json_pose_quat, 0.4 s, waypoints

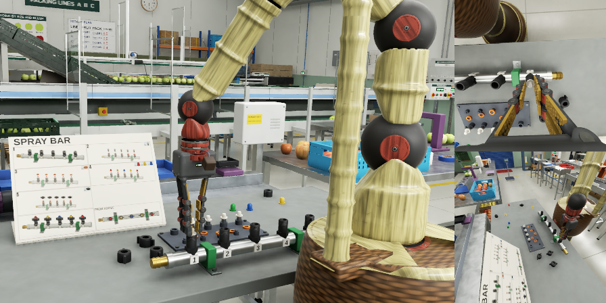R 343 296 965, 0 0 -100, 1 100 0, 19. Base. Camera -601 763 1337, 85 -50 -18, -50 -87 4
{"arm": {"position": [0.343, 0.296, 0.965], "rotation": [0.001, 0.004, 1.000, -0.001], "gripper": 0.019}, "base": [0.000, 0.000, 0.000]}

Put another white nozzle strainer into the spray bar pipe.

{"arm": {"position": [0.355, 0.291, 0.989], "rotation": [0.000, 0.004, 1.000, -0.001], "gripper": 0.022}}
